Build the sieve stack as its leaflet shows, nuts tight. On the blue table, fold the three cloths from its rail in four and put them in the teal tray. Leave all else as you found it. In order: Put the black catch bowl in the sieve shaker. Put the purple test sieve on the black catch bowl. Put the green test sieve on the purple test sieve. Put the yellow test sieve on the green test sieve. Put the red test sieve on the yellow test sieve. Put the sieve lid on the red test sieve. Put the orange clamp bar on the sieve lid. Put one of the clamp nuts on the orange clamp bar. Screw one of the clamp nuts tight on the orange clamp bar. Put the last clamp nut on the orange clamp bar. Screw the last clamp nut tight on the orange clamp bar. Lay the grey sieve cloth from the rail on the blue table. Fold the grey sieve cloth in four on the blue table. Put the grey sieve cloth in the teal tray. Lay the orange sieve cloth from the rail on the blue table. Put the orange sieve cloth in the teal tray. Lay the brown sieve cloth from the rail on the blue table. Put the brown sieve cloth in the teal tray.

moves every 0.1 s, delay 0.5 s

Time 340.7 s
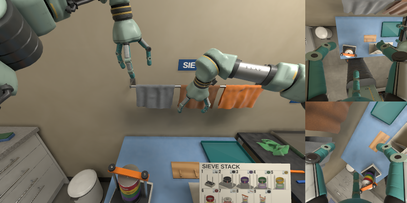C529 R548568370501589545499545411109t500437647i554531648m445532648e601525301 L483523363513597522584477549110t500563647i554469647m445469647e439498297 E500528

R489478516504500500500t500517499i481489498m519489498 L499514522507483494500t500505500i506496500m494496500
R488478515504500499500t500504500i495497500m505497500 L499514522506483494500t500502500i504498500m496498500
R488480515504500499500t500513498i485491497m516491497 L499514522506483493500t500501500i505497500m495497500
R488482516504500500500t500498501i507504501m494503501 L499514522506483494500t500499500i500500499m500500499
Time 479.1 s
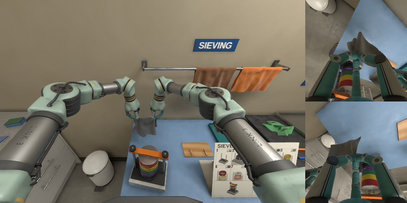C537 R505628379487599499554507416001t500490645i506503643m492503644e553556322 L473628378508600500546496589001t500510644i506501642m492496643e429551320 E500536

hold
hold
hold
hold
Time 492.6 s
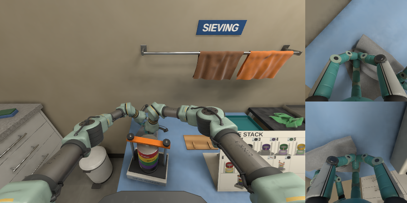C537 R497658366487599504422492438001t500490645i505504643m492503644e555576320 L492658399553579531581462455001t500510644i506501642m491496644e440588316 E500536

R501497499t500492501i509505503m494506502 L500496497t500508502i509491503m494496502
R501496498t500489502i513507504m490508503 L500495497t500511502i512489504m490494502
R500495498t500488502i514508503m489508503 L500494496t500512503i514488504m487493503
R500494498t500492501m491505501 L500494496t500508501i509493502m491495502
L500494496i505497501
Rm498501500 L500496497m498499500
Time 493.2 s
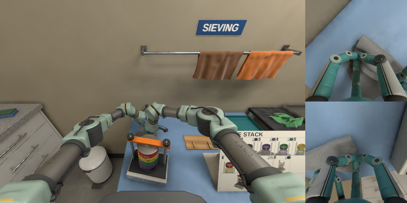C537 R497658366487599504422492438004t500489645i507505643m491504644e555576320 L492658399553579531581463455004t500511644i508499643m491495644e439588317 E500536

Ri501500500
R501498499
hold
hold
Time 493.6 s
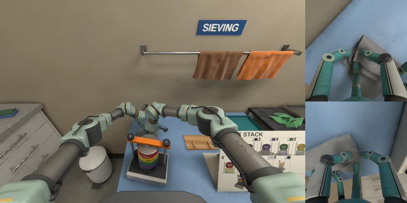C537 R497657366487599504422492438031t500476646i520512646m480512646e555575320 L492657398553579531581463455031t500524647i521488647m480488647e438587317 E500536

hold
hold
L500497495
hold
hold
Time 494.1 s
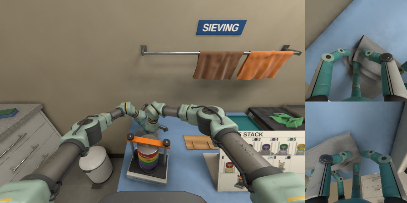C537 R497657366487599504422492438033t500476647i521512647m479512647e555575320 L492657399553579531581463455032t500524647i521488647m479488647e438587317 E500536

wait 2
R501494498 L496487495t500501500m499500500
R502489498t500499500i501500500m499501500 L491477493500499500500i501499500m498499500
R502482498 L484468491499497500500t500501500
R502478498t500499500i501501500 L481468489497495500500t500501500
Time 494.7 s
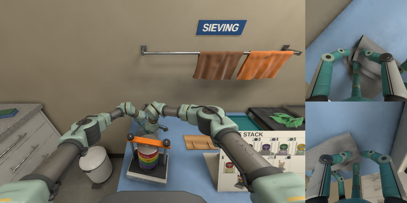C537 R497657366487599504422492438033t500476647i521512647m479512647e555575320 L492657398553579531581463455032t500524647i521488647m479488647e437587317 E500536

R504478498500499500500 L483474489494491500500
R506481499500498500500 L486483490491487500500
R506487499500495500500 L490490492489484499500
R505492499500493499500 L491493492488483499500
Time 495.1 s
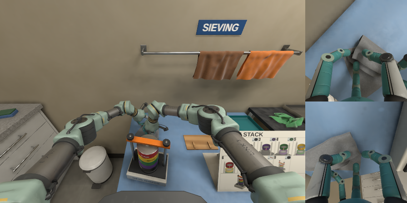C537 R497654366487599504422492438034t500475647i522512647m478513647e556573321 L490651397553579531582463456035t500525647i522487647m478487647e430583317 E500536

R503496499500492499500 L490493492489483500500
R502497499500491499500 L489494491489483500500
R502497498500491499500 L489494491489483500500
R502497498500491499500 L489495492489482500500
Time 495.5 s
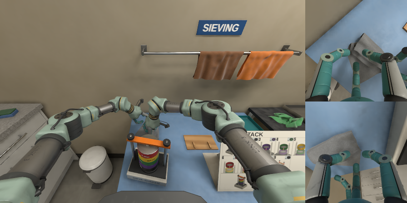C537 R498648367487599504423492436035t500475647i522513647m478513647e559569321 L484645394549582531587459471036t500526647i522487647m477487647e422577317 E500536

R502497498501491499500 L490495492489482500500
R503498499501491499500 L490495492489482500500
R503498499501491499500 L490495491488483500500
R503498499500492498500 L490495491489483500500
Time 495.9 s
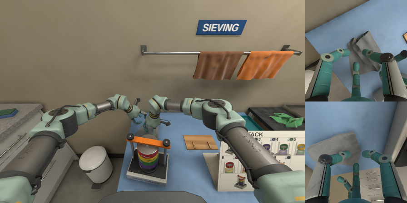C537 R499647366488599502430493429035t500475647i522513647m478513647e559568321 L480643392543585529590456496036t500526647i522487647m477487647e419573316 E500536

R503498498500492498500 L490495491489483500500
R503498498500492499500 L491496490489483500500
R503498498501491499500 L492497490489482500500
R503498499501491499500 L494497490490482500500
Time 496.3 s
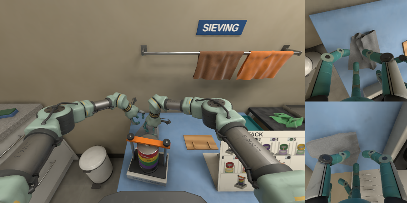C537 R500647367489599502438495422035t500475647i522513647m478513647e558567321 L476642390537589526588457521036t500526647i522487647m477487647e417570317 E500536

R503498499501491499500 L496498491491482501500
R503498499500491499500 L497498492492481502500
R503498498500491499500 L498499493493481502500
R503498498500492499500 L499499493494481502500
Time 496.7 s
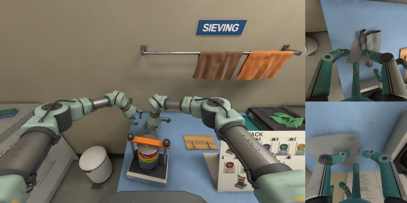C537 R501647366490600501446496416035t500475647i522513647m478513647e558566322 L473641387533592521581461544036t500526647i522487647m477487647e417567317 E500536

R503498498500492499500 L499499493493481502500
R504498499501492498500 L499499492493481503500
R504498499501491498500 L499499493493480503500
R504498498501491499500 L500499492493480503500
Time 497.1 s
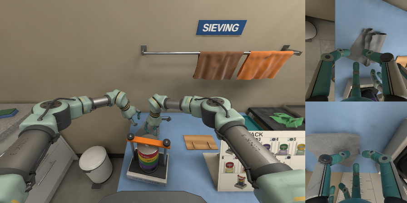C537 R501646367492600500456497410035t500475647i522513647m478513647e557566322 L471641384527595518569468565036t500526647i522487647m477487647e417565317 E500536

R503498498500491499500 L500499492493481502500
R503498498500491499500 L500499492493481502500
R503499499500491499500 L500500492493481502500
R503499498500491499500 L500500492493481503500
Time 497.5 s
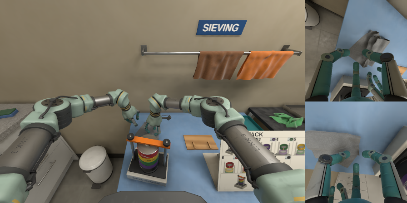C537 R502646367494600500465498406035t500475647i522513647m478513647e557565322 L470642382520597516552476582036t500526647i522487647m477487647e419563318 E500536

R503499498500492499500 L499500492493481503500
R503498498501492499500 L499500492494481503500
R503498499501492499500 L500500492494480502500
R504498499501491499500 L500500492493481502500
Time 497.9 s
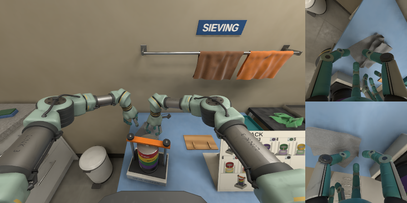C537 R503646367495600500476498403035t500475647i522513647m478513647e557564322 L470642380514598512532484593036t500526647i522487647m477487647e421562318 E500536

R503498499500492499500 L500500492493482502500
R503498498500493499500 L499500493494484502500
R502498498500495499500 L500500494496488502500
R502498498501496499500 L500499495497491501500
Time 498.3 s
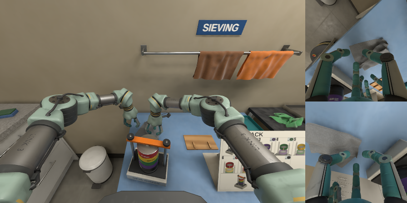C537 R504646367496600500485499401035t500475647i522513647m478513647e557564322 L469642378509599507510492599036t500526647i522487647m477487647e424561319 E500536

hold
hold
hold
hold
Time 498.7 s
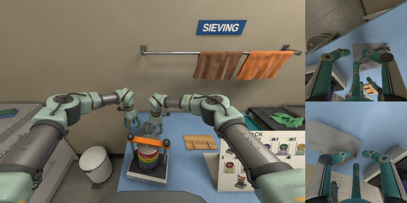C537 R505646367497600499494499400035t500475647i522513647m478513647e556564322 L469643376506600501490500600036t500526647i522487647m477487647e426562320 E500536

hold
L500499499
L500499500
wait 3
R507498499500500501500t500499500i501500500m499500500 L502503498500503501500t500501500i501500500
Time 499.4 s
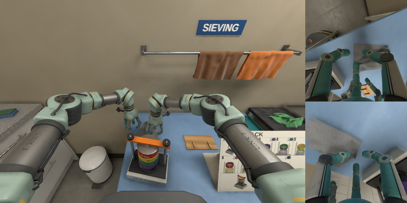C537 R505646367498600500496500400035t500475647i522513647m478513647e556563322 L469643375506600500486501599036t500526647i522487647m477487647e427562320 E500536

R514497499500500503500t500498500i502501500m498501500 L504507497500507501500t500502500i502499500m499499500
R523496500500501505500t500498500 L506514496501513502500
R529496500500501506500t500497500i502501500m498501500 L509517495501516502500t500502500i502499500m498499500
R533496501500501506500 L510519494501519502500m498499500
R534496501500501507500t500497500i502501500m498501500 L509520494501519502500t500502500i502499500m497499500
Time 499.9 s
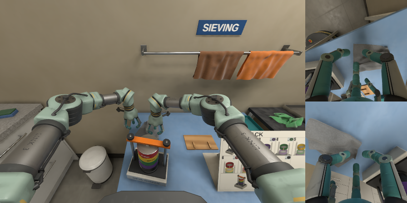C537 R505646367498600500496500400035t500475647i522513647m478513647e557563322 L469643376506600500486501599036t500526647i522487647m477487647e427562320 E500536

R534496501500501507500m498501500 L508520494501519502500t500502500m498499500
R533495501500501507500t500498500i502501500m498501500 L508520494501519502500t500502500i502499500m498499500
R531496500500501506500 L508518494501517502500t500502500
R527496500500501505500i502501500m499501500 L507516495501515501500i502499500m499499500
